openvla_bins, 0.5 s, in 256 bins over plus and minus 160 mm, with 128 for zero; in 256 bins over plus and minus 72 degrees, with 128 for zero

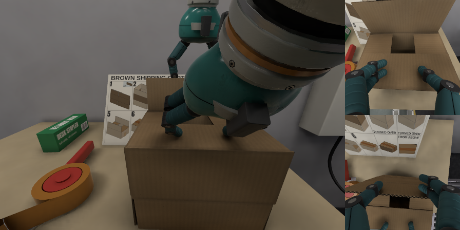R 58 -90 347, 0 83 56, 100 -5 8, 77, tips 0 -51 146, 12 43 147, -12 43 147. L 51 19 218, -4 39 92, 99 10 0, 66, tips 0 42 146, 12 -40 146, -12 -41 146. Base. Head 0 20. Camera 301, 0 -94 -34

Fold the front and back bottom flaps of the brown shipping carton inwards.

126 150 103 116 135 123 58 128 147 125 128 114 126 128 114 126 128 128 128 128 128 128 134 128 128 128 128 128 128 128 128 128 128 128 128 128 128
